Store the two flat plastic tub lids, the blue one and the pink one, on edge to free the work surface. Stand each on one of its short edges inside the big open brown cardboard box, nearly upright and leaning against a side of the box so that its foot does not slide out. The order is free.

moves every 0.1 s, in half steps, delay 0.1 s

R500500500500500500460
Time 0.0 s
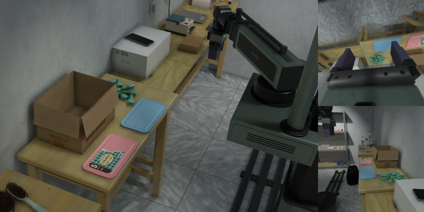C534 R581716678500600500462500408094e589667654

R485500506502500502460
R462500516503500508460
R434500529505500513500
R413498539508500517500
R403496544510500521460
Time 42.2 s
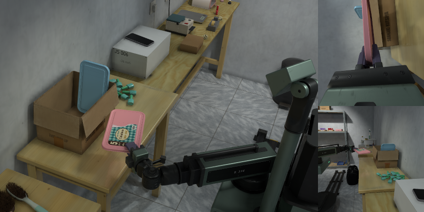C534 R492769575453498588499600501011e538770540

R500448500e500456500
R500452500e500456500
R500452500e500456500
R500448500e500456500
R500448500e500456500
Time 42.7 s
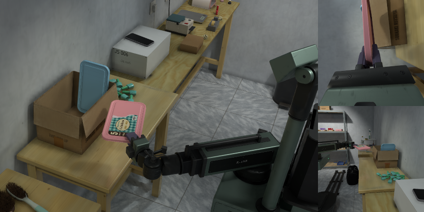C534 R492757575453499588499600501011e538758540

R500448500e500456500
R500452500e500458500
R500452500e500456500
R500450500e500456500
R500450500e500456500
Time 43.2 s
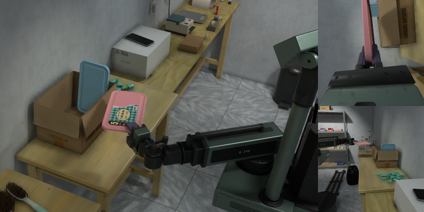C534 R492745575453499588499600501011e538745540

R500448500e500456500
R500450500e502456500
R500448500e502456500
R500450500e502456500
R500450500e502456500
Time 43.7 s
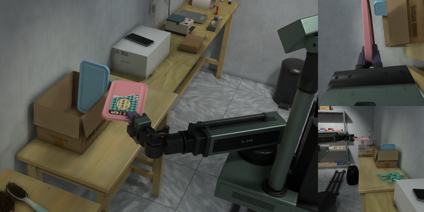C534 R492732575453498588499600502011e538733540

R500450500e502456500
R500450500e502456500
R500450500e502456500
R500450500e502456500
R500452500e502456500
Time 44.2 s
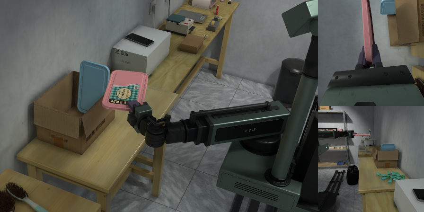C534 R492718575453498588499600501011e538718540

R500454500e502456500
R500460500e502456500
R500466500e502462500
R500474500e502474500
R500484500e502484500
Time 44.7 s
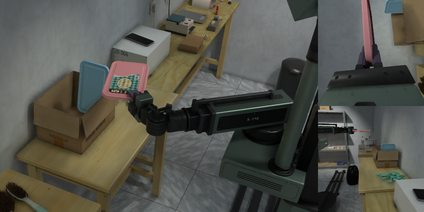C534 R492708575453500589500600500011e538708540

R500490500e502492500
hold
hold
R496500502
R479504512498502500500
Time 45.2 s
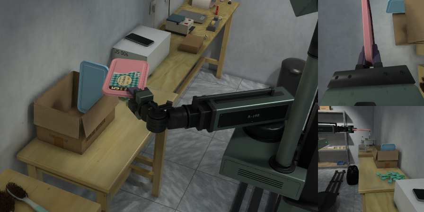C534 R492706575453500589500600500011e538706540

R459508524496504502500
R438512537492508501500
R422514548490510501500
R414516553488512503500
R414518553488512503500
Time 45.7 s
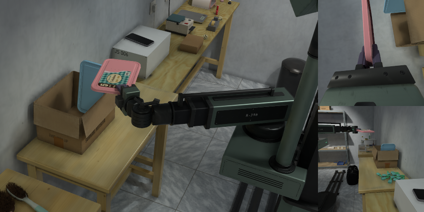C534 R479708583458505591499600494011e523706544

R416520551488512503500
R418522553486512502500
R418524553483510504500
R418526553483510506500
R418528553481512506500
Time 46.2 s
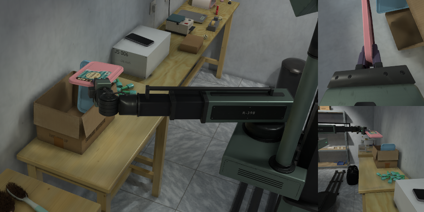C534 R453715599470518594494598479011e490706557

R419532555479512506500
R422536554475510509500
R426540550471510511500
R439544542469508511500
R454544533468506513500
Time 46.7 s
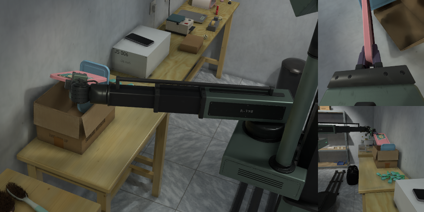C534 R433723612477535591485591461011e469706567

R474542519468502515500
R487542507466502514500
R496540500466500514500
R498538496466500514500
R497534494468500515500
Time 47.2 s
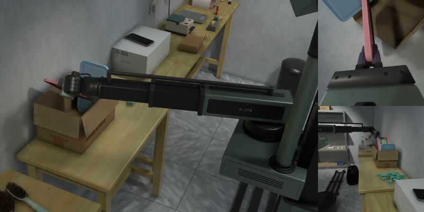C534 R426735616474559577473572436011e464706577

R495530489468498513500
R496530485466498512500
R496526485466500514500
R492522483468500515500
R492518481468500513500
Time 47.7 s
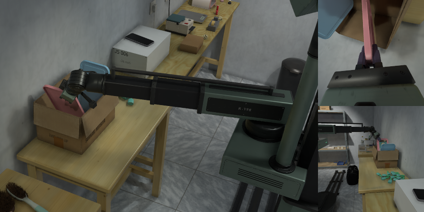C534 R425743613465576555466544417011e467706584

R492514481473500511500
R494510483477500510500
R495506487483500508500
R497502494489500505500
hold
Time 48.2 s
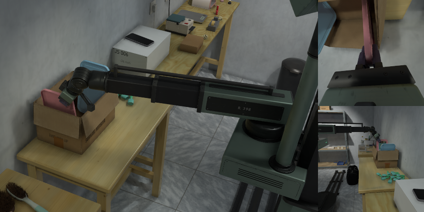C534 R423746609457583536462519409011e469706588

R500500498
hold
R500500500
hold
R500506500e500506500
R500512500e500514500
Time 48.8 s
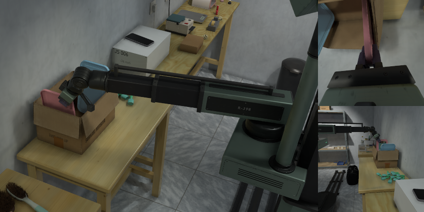C534 R423747608456583534462517409011e469706588

R500514500e500514500
hold
hold
hold
hold
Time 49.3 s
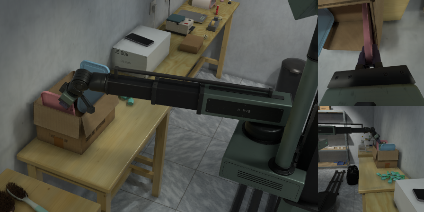C534 R423749608456583534462517409011e469708588

R500500500500500500534
hold
hold
hold
hold
hold
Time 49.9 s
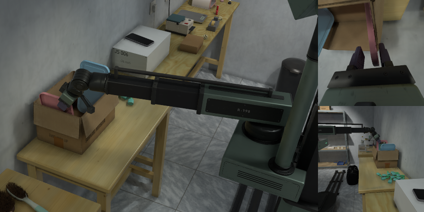C534 R423749608456583534462517409045e469708588

R506500497500500500515
R525500489
R551500479
R572500470
R581502461498496500534
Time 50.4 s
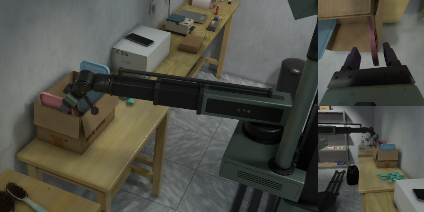C534 R429749606456583534462517409060e475708586

R582504451494492497500
R577508442491486495500
R572512435487480492500
R566514431483476490500
R560512430481474490500
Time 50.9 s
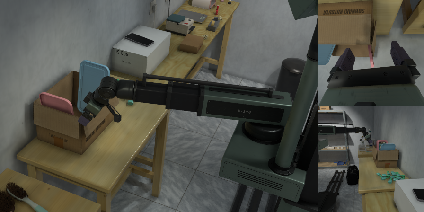C534 R452751590456587522474511404094e500708577

R551510437483474492500
R540508452487478492500
R526506469491486495500
R510502485494494497500
hold
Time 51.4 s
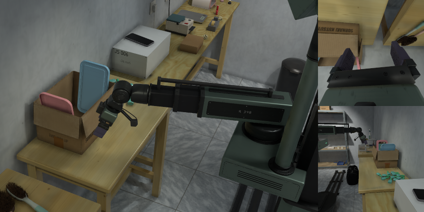C534 R463753577459591504492501400094e508708574

hold
hold
hold
hold
hold
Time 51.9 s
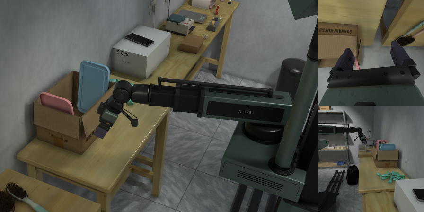C534 R464753577459591503493500400094e508708574

hold
hold
hold
hold
hold
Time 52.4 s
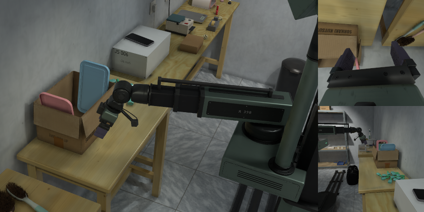C534 R464753577459591503493500400094e508708574

done
